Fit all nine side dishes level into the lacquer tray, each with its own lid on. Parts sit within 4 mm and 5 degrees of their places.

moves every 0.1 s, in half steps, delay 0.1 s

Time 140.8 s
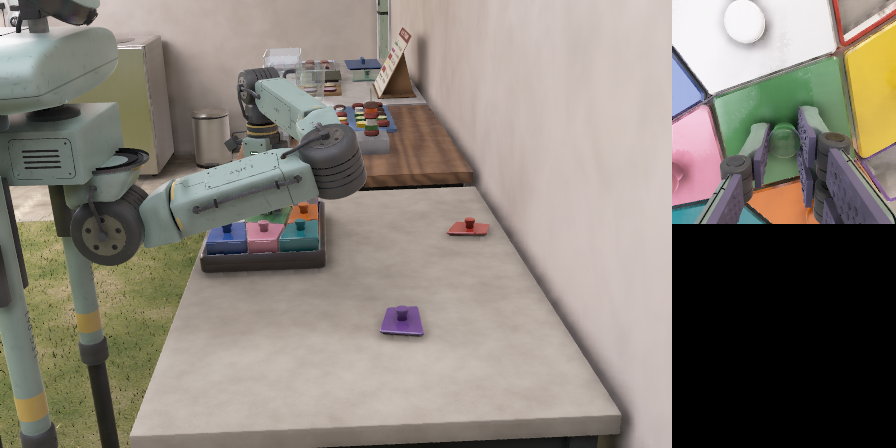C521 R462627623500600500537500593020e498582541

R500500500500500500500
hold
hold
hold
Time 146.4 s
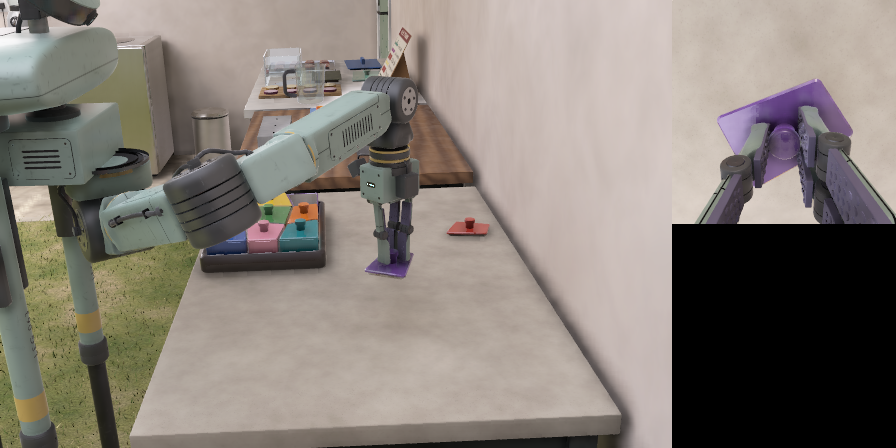C521 R519618539500600500577500563020e463572470

R461484600502572501500e540480549
R463494602503572500500e549502548
R463498602503572500500e555508559
R463498602500572500500e551500563
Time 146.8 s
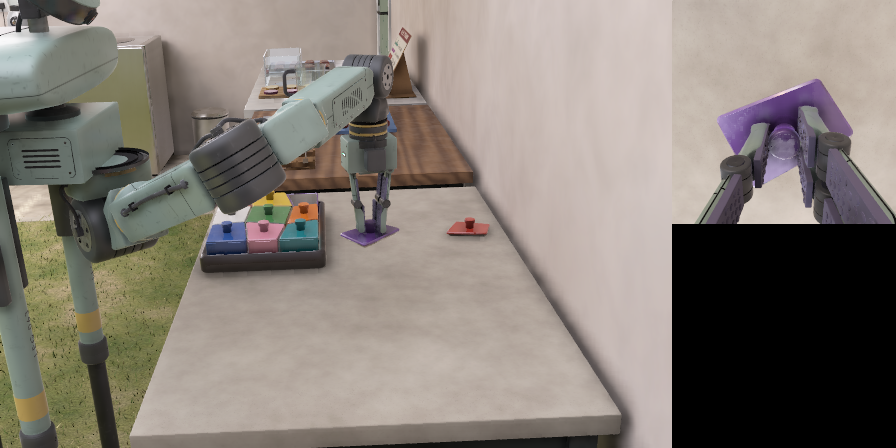C521 R511613560500600500598500518020e470566480

R463498602500572500500e548496568
R464500600500570500500e545498574
R464500600502570501500e546506577
R464500600503570500500e545512581
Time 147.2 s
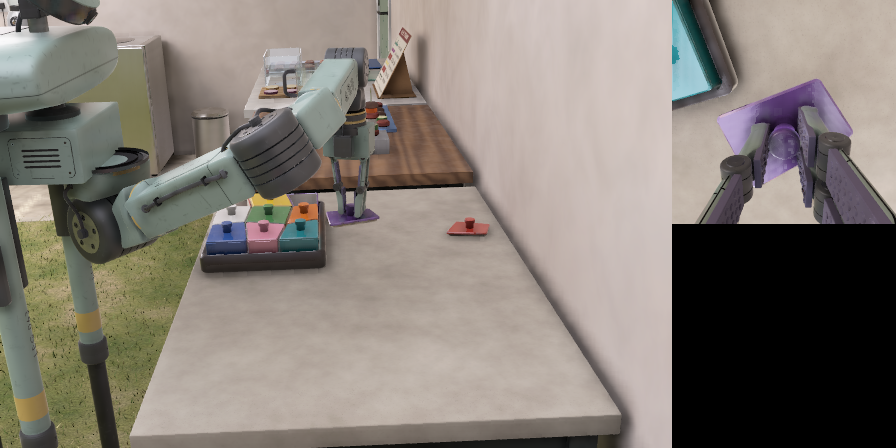C521 R504613581500600499595500468020e481566495

R462500599501572498500e538506586
R461500600500572500500e531500591
R461498603500572500500e525496596
R463500602501572498500e520502598
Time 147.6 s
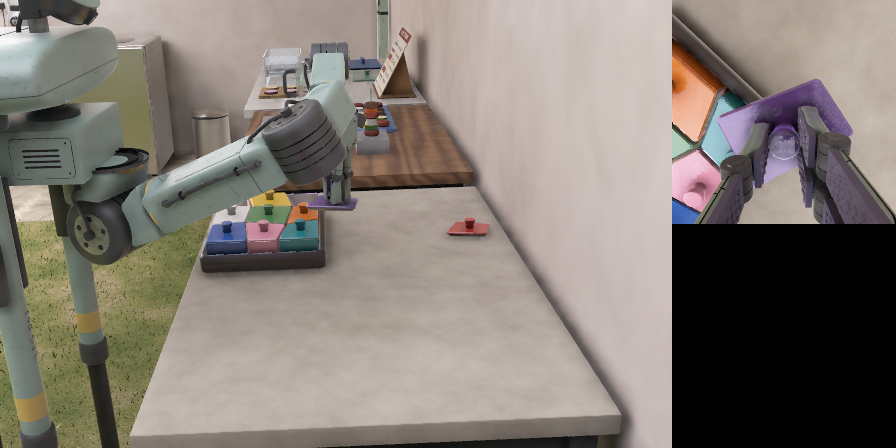C521 R496613602500600500568500426020e489566513

R464500600501570498500e513502597
R463502602501572498500e506498599
R463504602501570498500e504506599
R462510599503570500500e498506597
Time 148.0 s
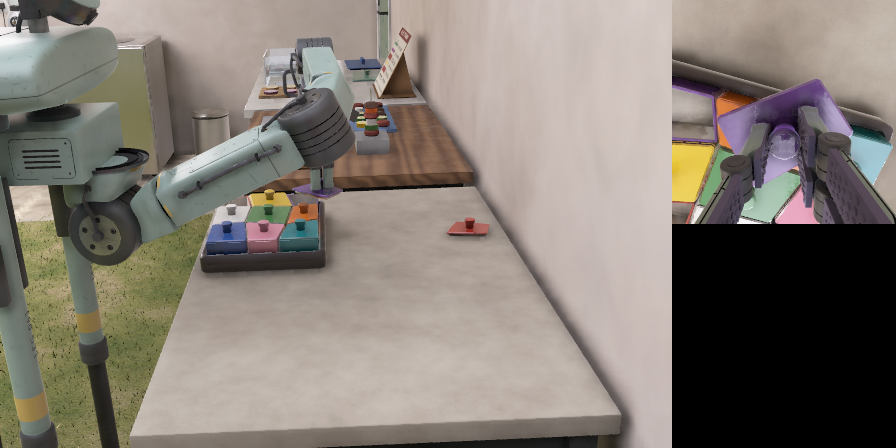C521 R489613623500600499523499403020e492566534

R464518597502568501500e489500595
R469526584500560500500e485498578
R476532566501548498500e493516562
R487536538501528498500e506536536
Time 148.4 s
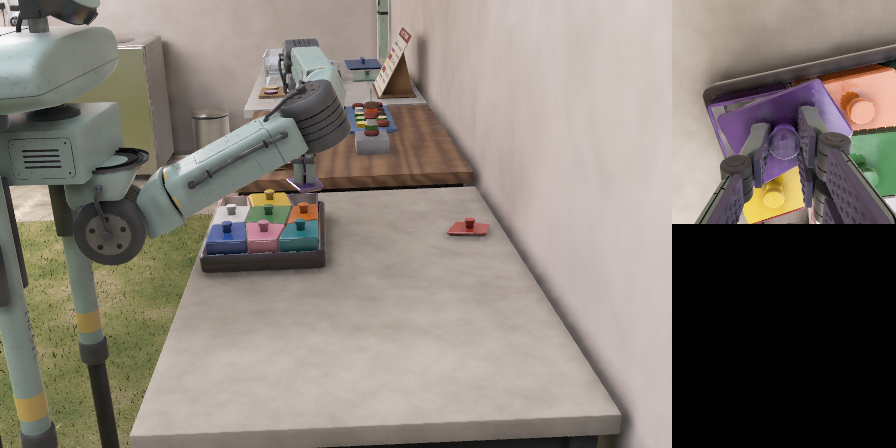C521 R481617643500600499477499403020e491567554

R496532515503512500500e511534512
R500520503
hold
hold
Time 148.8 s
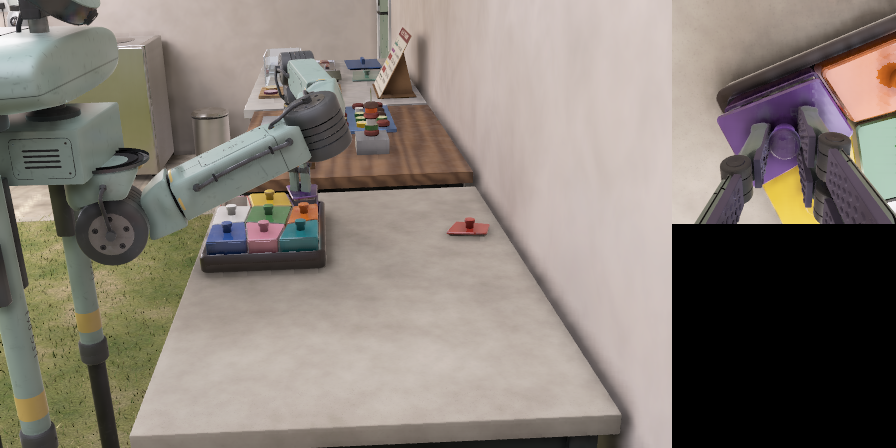C521 R480623648500600500464500407020e492572559

hold
R498506499
R500514497
R501520498
R500518500
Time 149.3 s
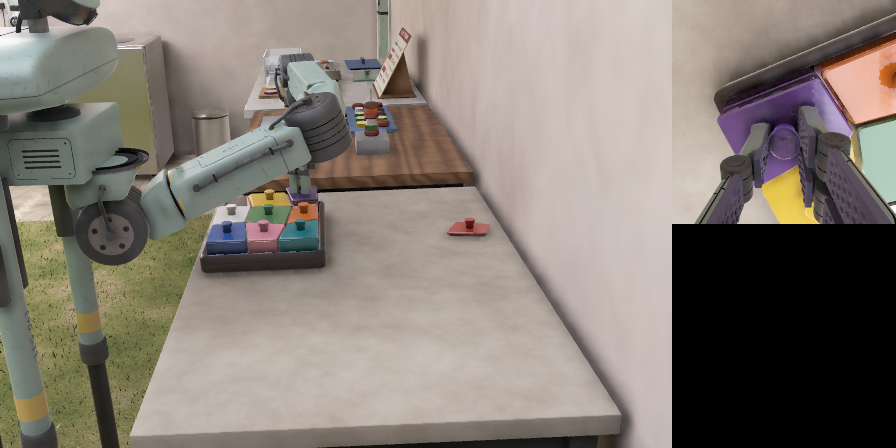C521 R479625648500600500464500407020e492573558

R500510500
R500504500500500500516
hold
hold
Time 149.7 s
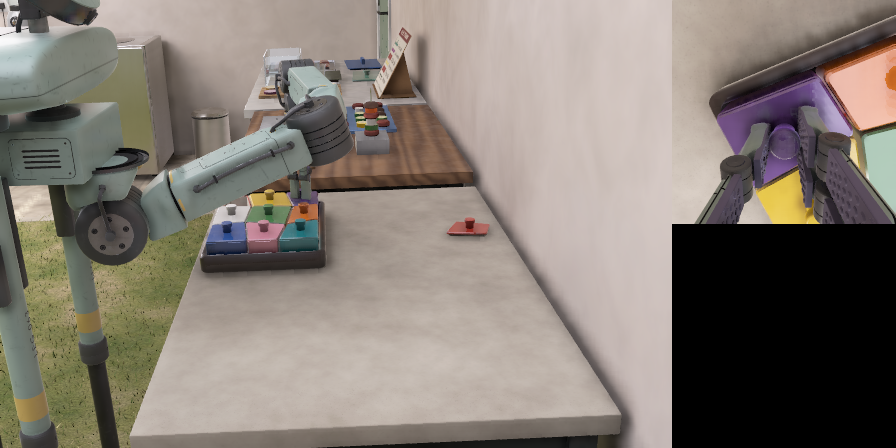C521 R479627648500600500464500407020e493574558

hold
hold
hold
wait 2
R500490500
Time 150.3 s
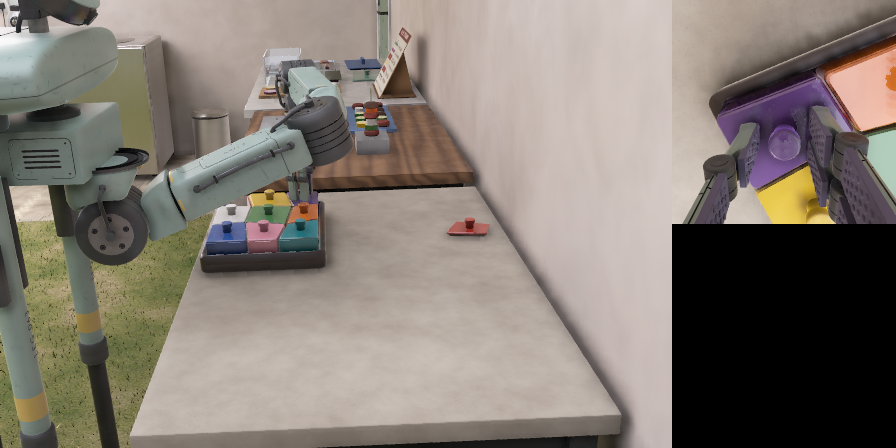C521 R480627648500600500464500407036e493574558

R500480500
R500468500
R500462500
R500466500
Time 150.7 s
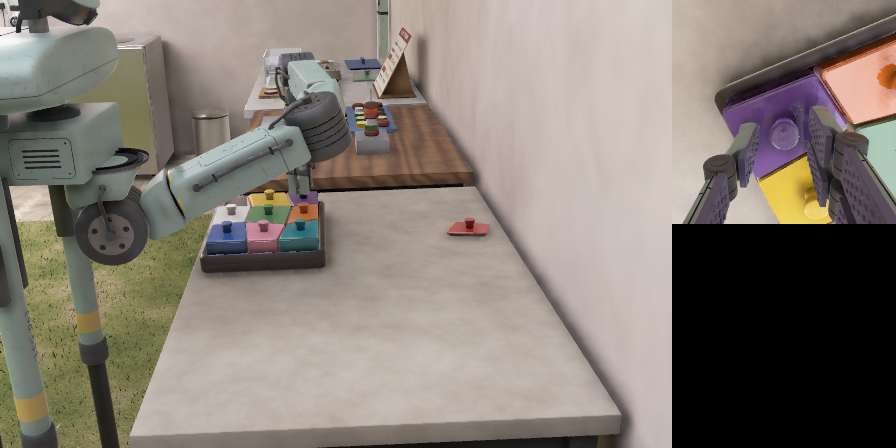C521 R480623648500600500464501407036e492572558

R500476500
R500486500
hold
hold
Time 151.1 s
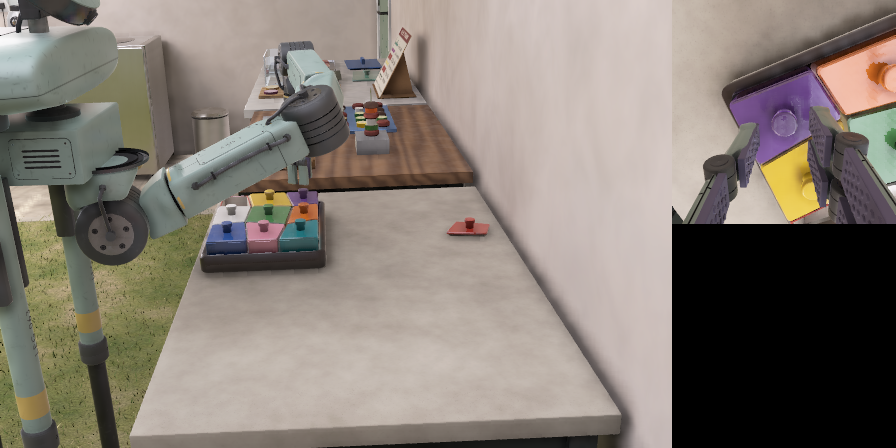C521 R479618648500600500464500407036e491570558

hold
B500502500
B499506500
B499513500
B499520500
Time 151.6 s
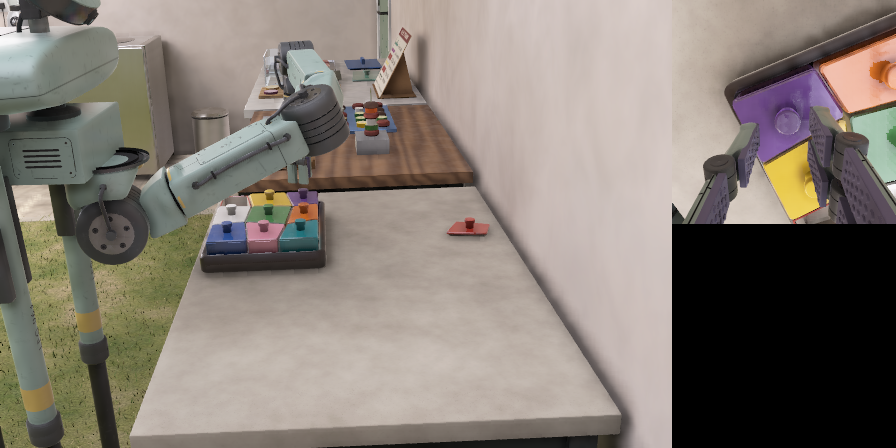C521 R479618649500600501464501407036e491570559

B499527500
B499533499
B498537499
B498540499
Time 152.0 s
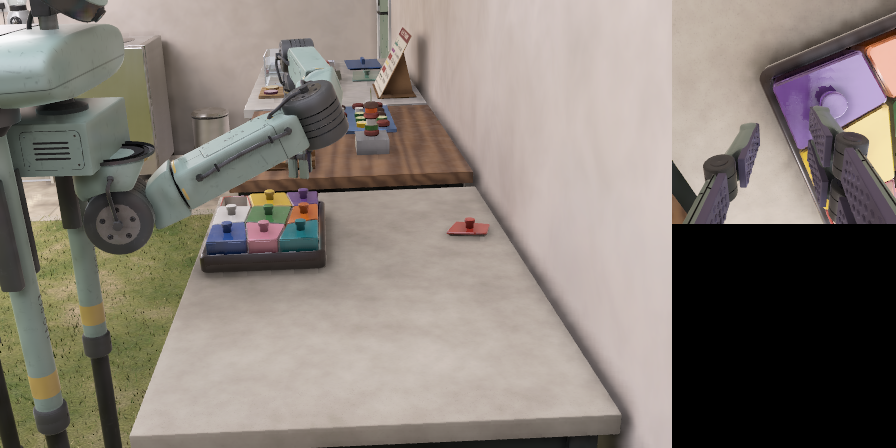C521 R479618660500600501464501407036e491570570

B498542500
B499543500
B498541500
B498539499
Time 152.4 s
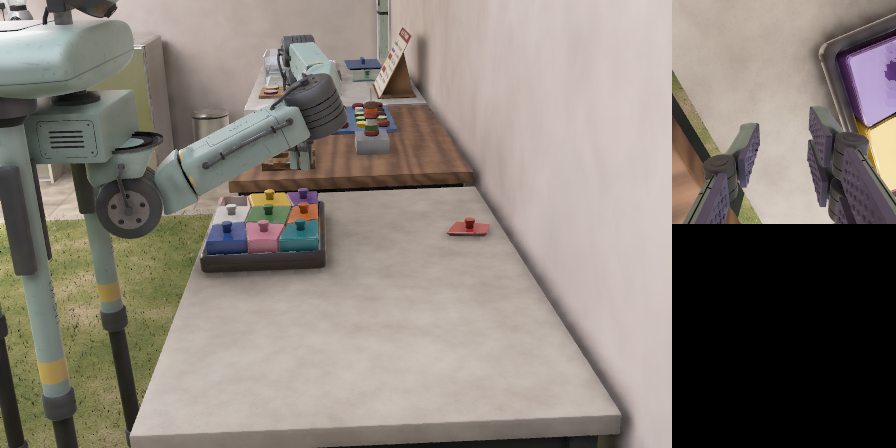C521 R479618678500600500464500407036e490570587

B498536499
B499533500
B499527500
B499521500
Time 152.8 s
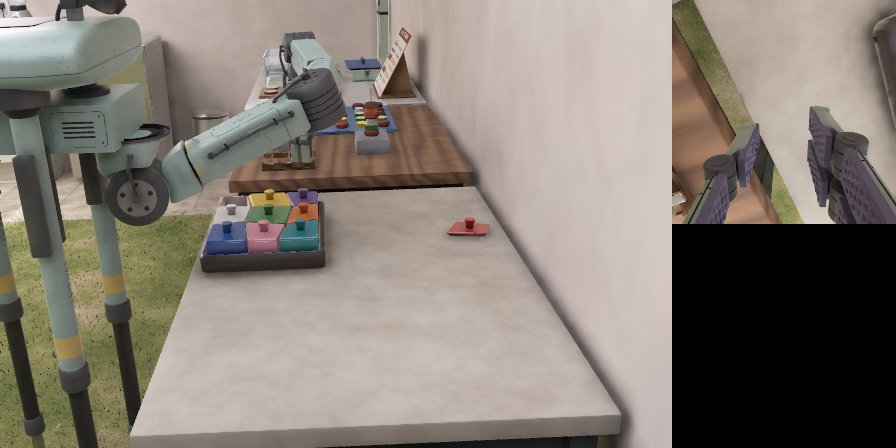C521 R479618693500600500464500407036e490570602

B499514500
B500507500
hold
hold
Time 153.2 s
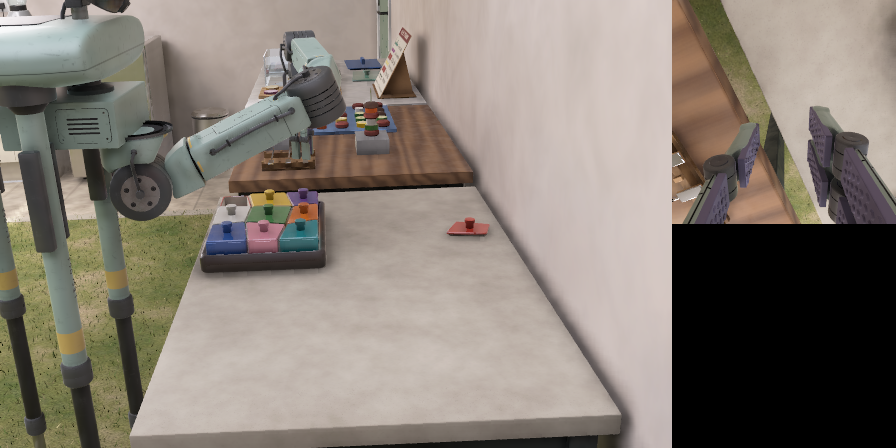C521 R479618698500600500464500407036e490570609

hold
hold
hold
R510500490500504500500
R525500479500510500508
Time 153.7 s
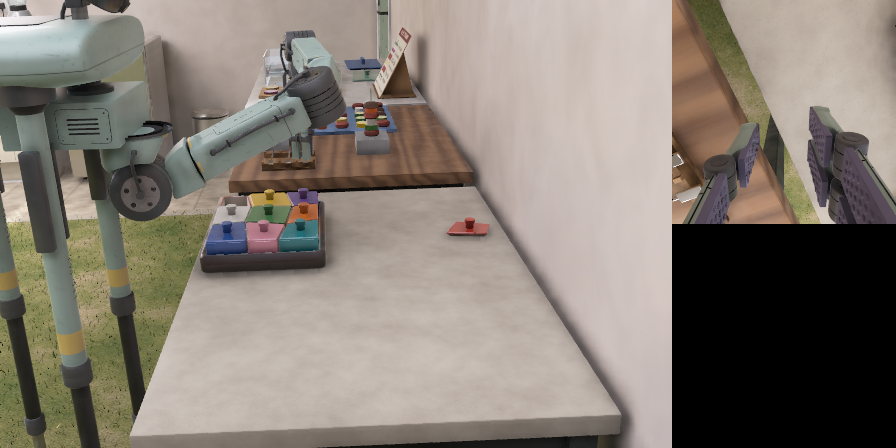C521 R479618697500600500464500407036e490570608

R546500463500520500500
R565500450500528500500
R582500436500534500500
R594500427500540500500
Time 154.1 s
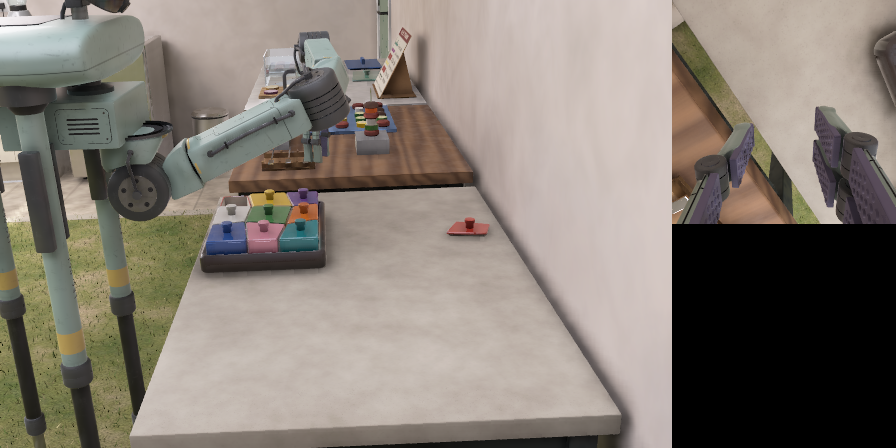C521 R490618689500600501449501414044e492569601

R598500423500542500500
R602500421500542500500
R602500421500542500500
R599500421498542499500
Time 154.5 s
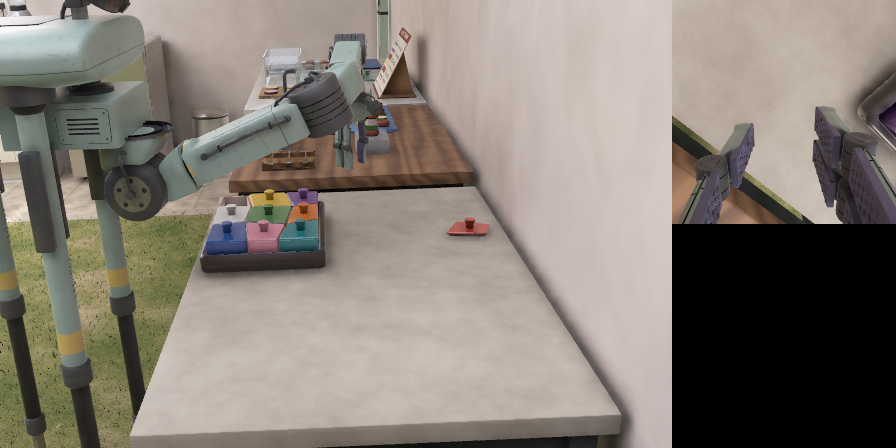C521 R510618673500600501426501432044e493569586

R600500420498544499500e500508456
R600500420498544499500
R601500422500542500500
R601500422498542499500
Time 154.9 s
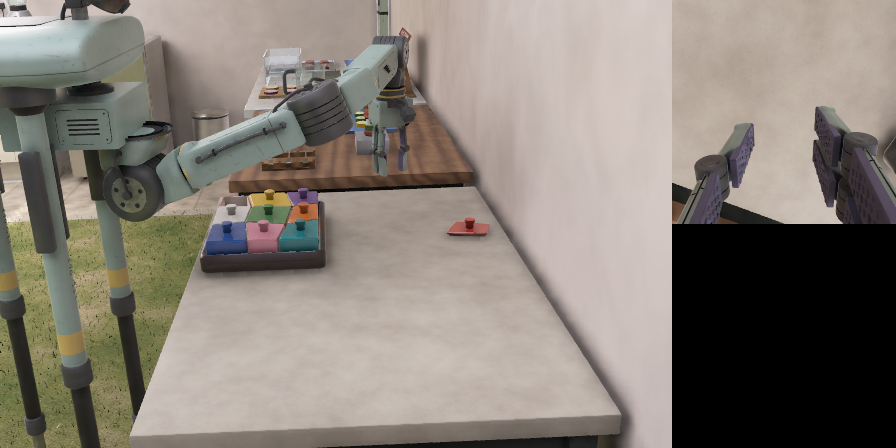C521 R531618656500600500409500458044e493570576

R600502420498542499500
R599506421498540499500
R598512423500530500500
R593520429500520500500
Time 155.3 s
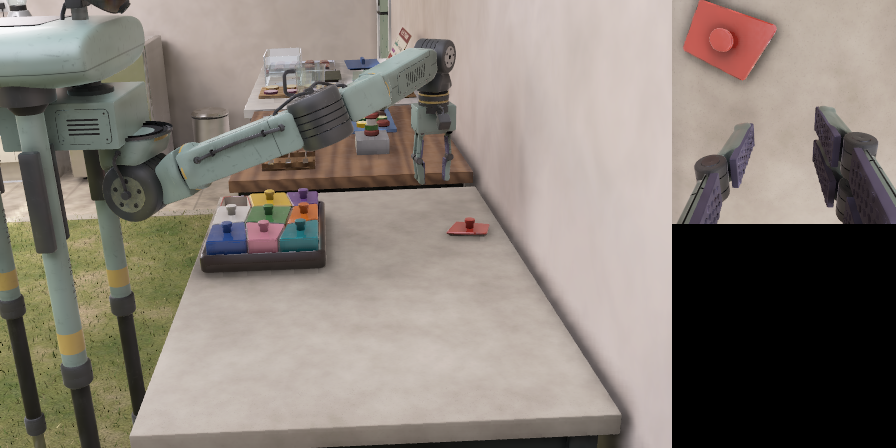C521 R552619639500600500401500487044e493572572

R577534442500510497500
R560542456
R533542476
R513536490
